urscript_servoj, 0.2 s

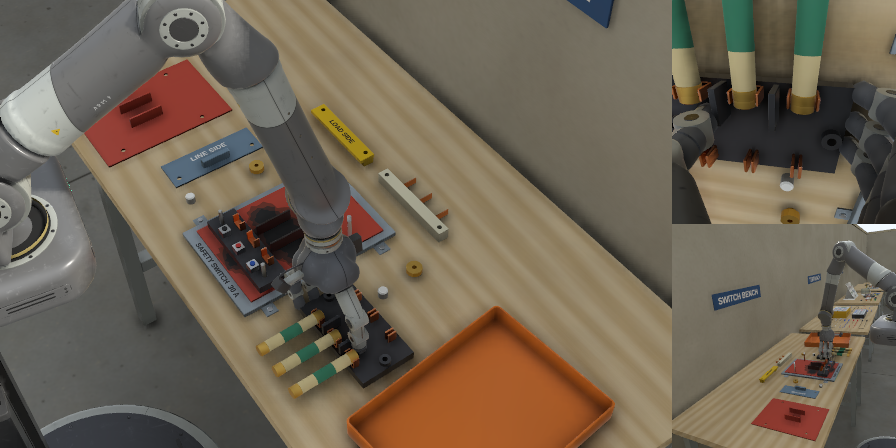R joints 12 47 -2 117 -22 18 -100, 507 -148 892, 1 -12 -99, -16 98 -12, 118, tips 0 -72 176, 30 69 178, 0 69 178, -30 70 178. Torso joints 909. Base. Camera 136 -1093 2293, 25 61 -75, 91 -42 -4
servoj([0.2158, 0.8117, -0.0434, 2.0386, -0.3872, 0.3068, -1.7537])
rq_move(58)
set_thumb([0.000, -0.072, 0.176])
set_index([0.030, 0.069, 0.178])
set_middle([0.000, 0.069, 0.178])
set_ring([-0.030, 0.070, 0.178])
set_torso([0.909])
set_base([0.000, 0.000, 0.0000])

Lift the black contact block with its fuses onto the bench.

servoj([0.1983, 0.8129, -0.0627, 2.0409, -0.3377, 0.2988, -1.8015])
rq_move(82)
set_thumb([0.000, -0.049, 0.177])
set_index([0.030, 0.055, 0.179])
set_middle([0.000, 0.055, 0.179])
set_ring([-0.030, 0.056, 0.179])
set_torso([0.910])
set_base([0.000, 0.000, -0.0003])
